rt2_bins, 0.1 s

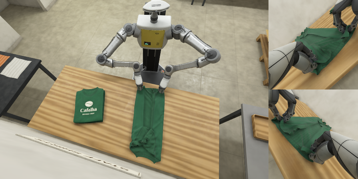R 540 -68 35, 12 3 -99, 95 28 12, 7, tips 17 40 133, 25 62 136, 7 65 135, -11 65 132. L 546 131 35, 11 -4 -99, -95 30 -12, 2, tips 18 -44 132, 26 -61 136, 7 -65 136, -11 -68 133. Base. Camera 1161 28 1220, -44 -12 -89, -14 99 -6

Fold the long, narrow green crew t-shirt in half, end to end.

0 128 128 128 128 128 128 133 127 125 127 128 130 127 128 129 127 128 126 128 127 128 129 129 127 128 136 127 131 128 127 124 128 128 125 128 128 129 128 128 128 128
